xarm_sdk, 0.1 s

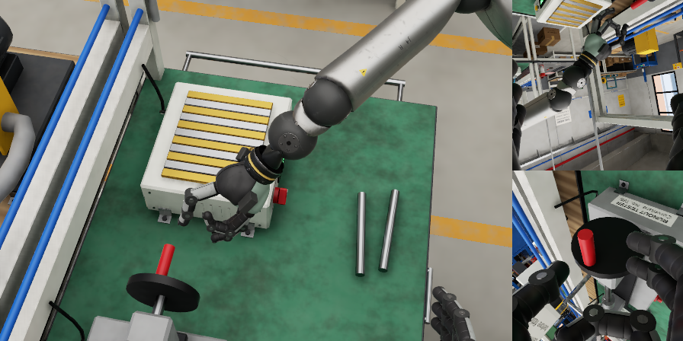R 733 -1 306, 57 43 -70, -77 -1 -64, 50, tips 0 -34 145, 23 33 147, 0 33 147, -23 -22 97. L 427 206 526, 62 -61 -50, 77 59 23, 126, tips 0 76 145, 23 -74 147, 0 -74 147, -23 -74 147. Camera 528 495 1287, 12 -53 -84, -98 -19 -1
right.set_servo_cartesian([733.0, -0.7, 305.7, -137.7, 18.7, -72.8])
right.set_gripper_position(336)
right.move_thumb(0.0, -34.4, 144.9)
right.move_index(23.0, 33.1, 146.7)
right.move_middle(0.0, 33.1, 146.7)
right.move_ring(-23.0, -21.6, 97.5)
left.set_servo_cartesian([426.7, 206.4, 526.3, 155.2, 56.8, 106.4])
left.set_gripper_position(850)
left.move_thumb(0.0, 75.8, 144.9)
left.move_index(23.0, -74.1, 146.5)
left.move_middle(0.0, -74.1, 146.5)
left.move_ring(-23.0, -74.1, 146.5)

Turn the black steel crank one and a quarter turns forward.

right.set_servo_cartesian([739.5, 4.6, 302.7, -137.8, 18.8, -72.9])
right.set_gripper_position(337)
right.move_thumb(0.0, -34.8, 145.2)
right.move_index(23.0, 33.2, 146.6)
right.move_middle(0.0, 33.2, 146.6)
right.move_ring(-23.0, -21.7, 98.1)
left.set_servo_cartesian([427.0, 206.5, 526.2, 155.2, 56.8, 106.4])
